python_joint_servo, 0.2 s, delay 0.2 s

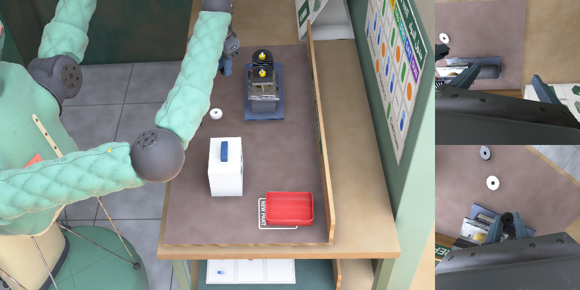R joints 105 -13 -84 82 -76 94 -139, 557 418 138, 0 0 -100, -83 56 0, 26. L joints 16 113 -1 111 117 -96 19, 533 619 238, 0 0 -100, 0 100 0, 110. Torso joints 474. Camera 1005 -724 1125, -27 62 -73, 95 31 -9
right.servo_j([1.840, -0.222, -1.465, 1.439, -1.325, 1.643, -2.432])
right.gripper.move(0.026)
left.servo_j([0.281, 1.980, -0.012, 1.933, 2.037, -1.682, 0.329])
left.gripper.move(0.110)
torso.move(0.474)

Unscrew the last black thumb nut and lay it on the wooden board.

right.servo_j([1.787, -0.190, -1.527, 1.632, -1.366, 1.555, -2.151])
right.gripper.move(0.000)
left.servo_j([0.280, 1.980, -0.011, 1.932, 2.037, -1.681, 0.329])
